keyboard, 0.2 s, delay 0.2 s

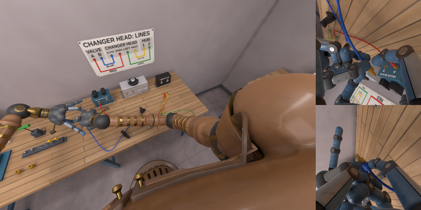R -510 654 356, -77 52 36, -9 48 -87, 0, tips 0 25 139, 14 -1 182, 0 -22 99, -15 -1 181. L -521 656 372, 64 70 31, -64 71 -30, 26, tips 0 23 163, 141 0 162, 0 -23 163, -145 0 159. Base. Camera 809, 0 81 58, 100 0 0

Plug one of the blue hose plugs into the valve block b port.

L> a26 r20 s12 k1 q4 j1
